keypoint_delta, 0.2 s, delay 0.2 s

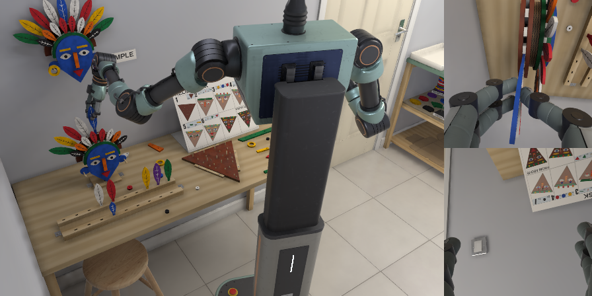R 339 753 1666, -35 60 71, -93 -12 -36, 126, tips 0 -75 146, 12 74 147, -12 74 147. L -510 880 1434, -33 94 -12, 51 7 -86, 0, tips 0 9 144, 12 -6 146, -12 -7 146. Base. Camera 1979, 1 58 81, 100 -1 0

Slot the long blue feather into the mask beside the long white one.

R500500500i500500500m500500500 L501521496502500501497498508t500481490i500516492m500515492 B500500500
